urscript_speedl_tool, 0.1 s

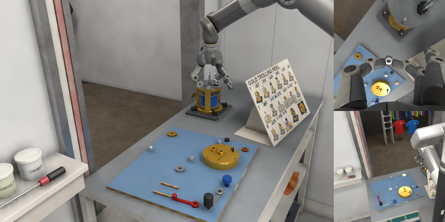R 168 514 1400, -2 99 11, 98 0 19, 13, tips 0 -21 158, 30 99 175, 0 16 160, -30 95 176. Base. Camera 1522, -2 41 91, 100 4 0

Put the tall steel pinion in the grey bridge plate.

speedl(in_tool([0.230, 0.116, -0.048, 0.02, -0.01, -0.24]), a=5)
rq_move(255)
set_thumb([0.000, 0.000, 0.000])
set_index([0.000, 0.000, 0.000])
set_middle([0.000, 0.000, 0.000])
set_ring([0.000, 0.000, 0.000])
set_base([0.000, 0.000, 0.00])
